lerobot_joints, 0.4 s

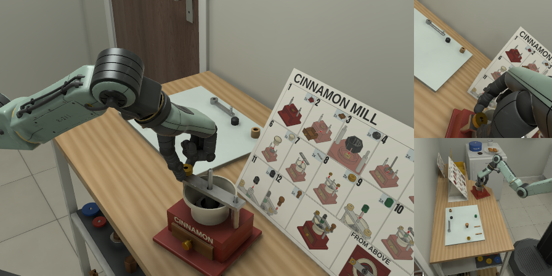R joints 64 42 80 31 -99 -47, 469 -544 148, 0 0 -100, 99 -10 0, 5, tips 9 40 149, 31 73 150, 8 54 83, -14 50 75. Torso joints 588. Base. Camera 47 -1087 668, 55 63 -55, 75 -66 0
{"j1.pos": 64.4, "j2.pos": 42.3, "j3.pos": 80.1, "j4.pos": 31.4, "j5.pos": -99.2, "j6.pos": -46.9, "grip.pos": 4, "thumb_x.pos": 9.0, "thumb_y.pos": 39.7, "thumb_z.pos": 148.6, "index_x.pos": 30.5, "index_y.pos": 73.3, "index_z.pos": 150.0, "middle_x.pos": 8.3, "middle_y.pos": 54.1, "middle_z.pos": 83.3, "ring_x.pos": -13.6, "ring_y.pos": 50.0, "ring_z.pos": 74.9, "t1.pos": 587.6, "forward.pos": 0.0, "left.pos": 0.0, "turn_left.pos": 0.0}

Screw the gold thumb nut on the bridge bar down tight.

{"j1.pos": 64.4, "j2.pos": 42.2, "j3.pos": 80.3, "j4.pos": 31.3, "j5.pos": -99.2, "j6.pos": -46.8, "grip.pos": 0, "thumb_x.pos": 23.1, "thumb_y.pos": 49.1, "thumb_z.pos": 145.6, "index_x.pos": 22.6, "index_y.pos": 65.6, "index_z.pos": 147.1, "middle_x.pos": 8.3, "middle_y.pos": 54.1, "middle_z.pos": 82.6, "ring_x.pos": -13.6, "ring_y.pos": 50.1, "ring_z.pos": 74.5, "t1.pos": 587.7, "forward.pos": -0.1, "left.pos": 0.0, "turn_left.pos": 0.0}
